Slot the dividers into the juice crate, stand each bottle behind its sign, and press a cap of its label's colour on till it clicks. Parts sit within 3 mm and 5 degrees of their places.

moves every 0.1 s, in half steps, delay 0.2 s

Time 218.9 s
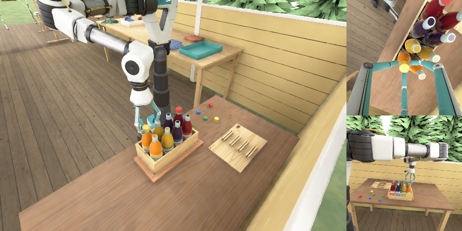C540 R472624377501600498567498426037t500475699i521513699m479513699e396523424

hold
hold
R500494503
hold
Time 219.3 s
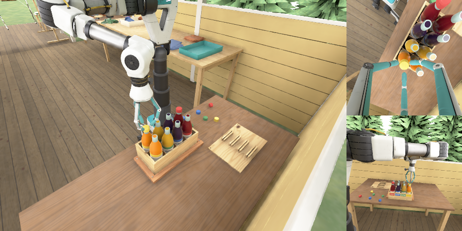C540 R472620377500600500567500426037t500475700i522513699m478513699e396522424

hold
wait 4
Rt500506500i496498500m504498500
hold
Rt500506500i496498500m504498500
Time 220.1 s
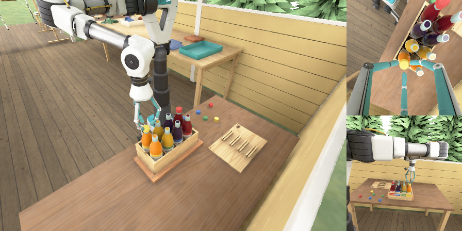C540 R472620377500600500567500426035t500477700i521512699m479512699e396522424

Rt500506500i496497500m504498500
Rt500506500i496497500m504498500
Rt500506500i496498500m504498500
Rt500506500i496498500m504498500
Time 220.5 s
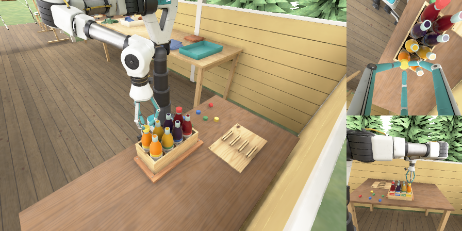C540 R472620377500600500567500426023t500484700i516509699m484510699e396522424

Rt500506500i496498500m503498500
Rt500506500i496498500m503498500
Rt500506500i496498500m503498500
Ri496498500m503498500
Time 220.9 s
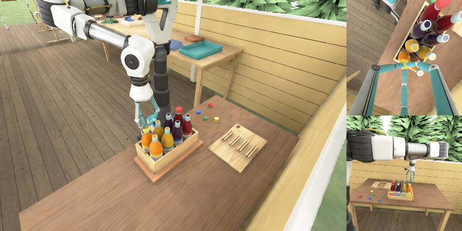C540 R472620377500600500567500426010t500492700i511507699m488507699e396522424

Ri496497500m503498500
R500500503i496497500m503498500
R500506503i495497500m504498501
R500514503m504498500
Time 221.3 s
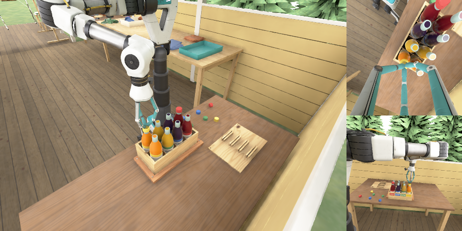C540 R472620377500600500567500426001t500497700i507504700m492505699e396522424

R500520503i495497499m505497499
R500524503t500505498i494497498m505497498
R498534503t500523489i472484485m527484485
R499538502t500541477i451472466m547473467e506508495
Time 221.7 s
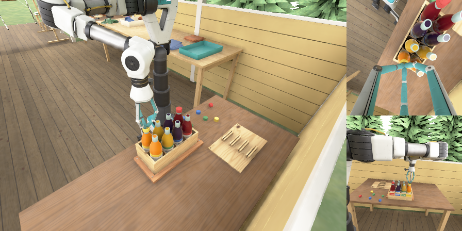C540 R472621377500600499567500426000t500496700i506503700m494504700e397523424

Rt500550467i441466450m558466451e504506498
R496528502i442466452m556466453
R494514501t500548469
R493502502m555467455
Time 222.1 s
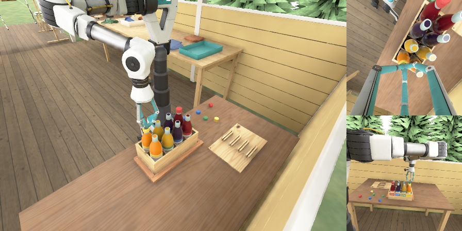C540 R473622377500600499567499426000t500497697i504502697m497503697e397523423

R495490504i442468454
R495486504t500498503i498501503m499498503
Rt500486509i506515509m477500512
R501486506t500475514i523525518
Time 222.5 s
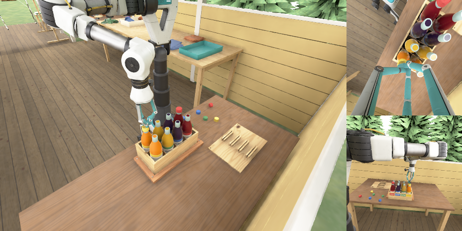C540 R472622377500600500567500426050t500523685i479476681m539494676e397523424

hold
hold
Rt500492503
hold
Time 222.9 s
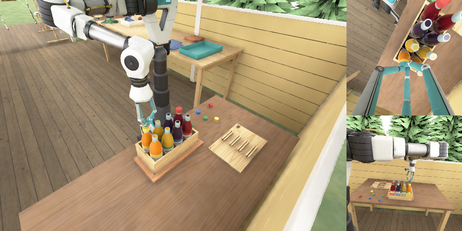C540 R472620377500600500567500426009t500505697i501488697m515502694e396522424

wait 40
Rt500492503i502512503m482500506
Rt500484503i508515503m476503506
Rt500474503i517521503m467509506
Rt500469503i521524503m463511506
Ri514518501m474508503
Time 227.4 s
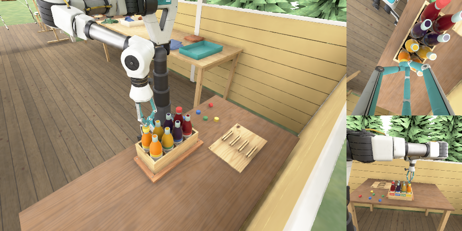C540 R472620377500600500567500426008t500504697i503488696m515503694e396522424

Ri507507500
Rm497501500
Ri500502500
hold
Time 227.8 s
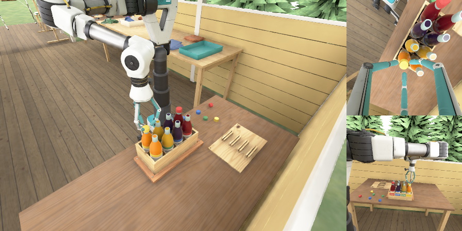C540 R472620377500600500567500426040t500473700i524512699m477513700e396522424

hold
R499504504
R499512504
R499520504
R499522504
R499518504
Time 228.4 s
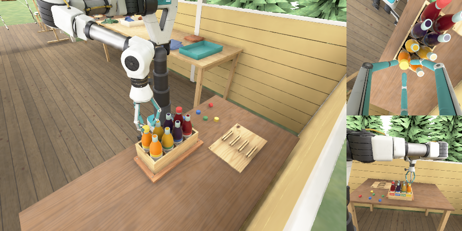C540 R472622377500600500567500426041t500473700i524514699m477513700e397523424

R499512504
hold
hold
hold
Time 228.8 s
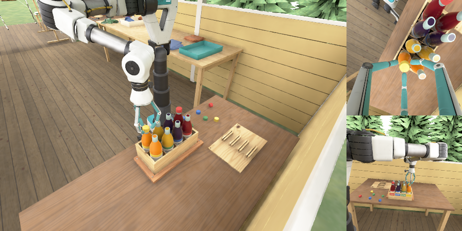C540 R471625377500600500567500426041t500473700i524514699m477513700e397524423

hold
Rt500505500i496498500m504497500
hold
Rt500505500i496498500m505497500
Rt500505500i496498500m505498500
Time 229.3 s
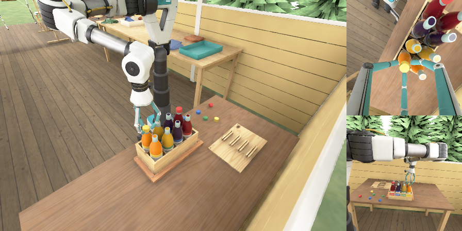C540 R471625377500600500567500426033t500477700i521512699m480511700e397524423

Rt500505500i496498500m501500500
Rt500505500i500499500
Rt500508497i489494496m512493496
Rt500515494i480488492m523487491
R500496503498500499500t500517493i477487491m524485490
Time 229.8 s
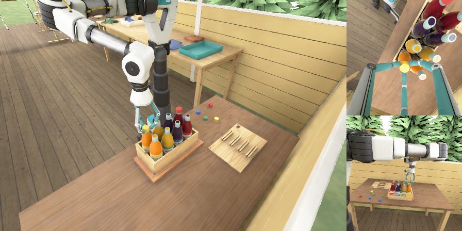C540 R471625377500600500567500426027t500482699i518511699m482511700e397524423

R500492503t500516494
R500488503497500498500m522486491
R500486503497500498500
R500486503497500498500t500518494i475486490m526485489
Rt500520493i472484488m529484487
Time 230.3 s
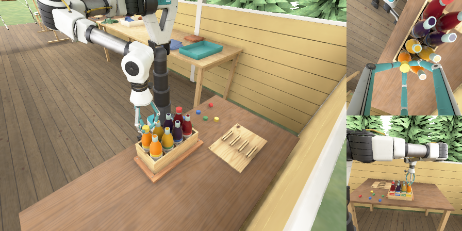C540 R471625377501600499567499426025t500483699i517510699m483510699e396524424

Rt500523491i469482486m532482485
hold
hold
Rt500522492
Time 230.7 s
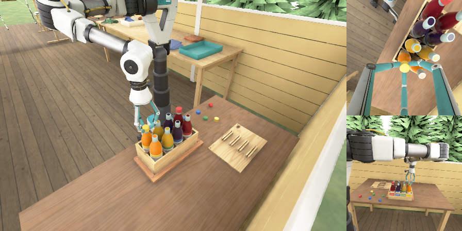C540 R471624377501600498567498426025t500483698i517511699m483510699e395524424

hold
hold
hold
hold
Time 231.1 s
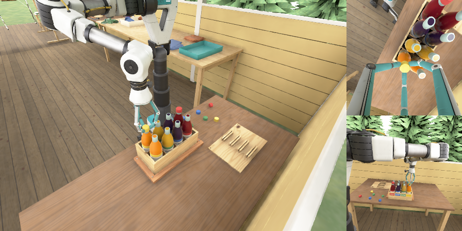C540 R471624377501600498567498426025t500483698i517511699m483510699e395524424

hold
hold
R502494501
hold
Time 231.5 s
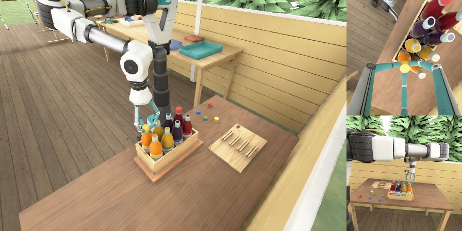C540 R471624377501600498567498426025t500483698i517511699m483510699e395524424

R502502501
R500508503
hold
hold
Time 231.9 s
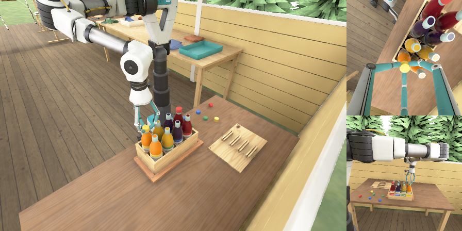C540 R472625377501600498567498426025t500483698i517511699m483510699e395524424

Rt500514496i477488491m524487491
Ri478488491m524488491
hold
Rt500517495i475486490m527486489
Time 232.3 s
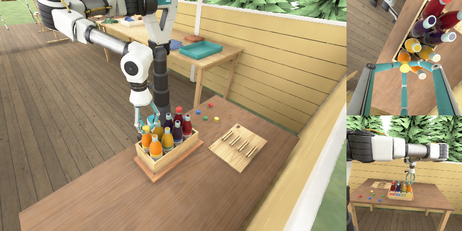C540 R471625377501600498567498426025t500483699i517511699m483510699e395525424

Rt500509498i487493496m514493496
Rt500500499i500500501m500500501
Rt500499500i501501500m499501500
Rt500499500i501501500m499501500
Rt500498500i501501499m499501499
Rt500498500i502501500m498501500
R502498504t500492500i506503500m494503500
hold
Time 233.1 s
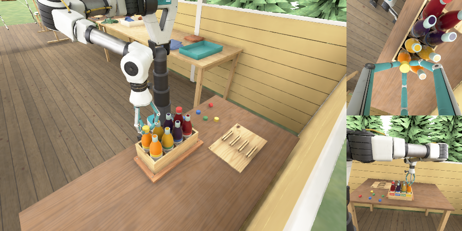C540 R471626377501600498567498426030t500480699i519512699m481511700e395525424

Rt500494501
Ri501500500
R500486503
R500468503
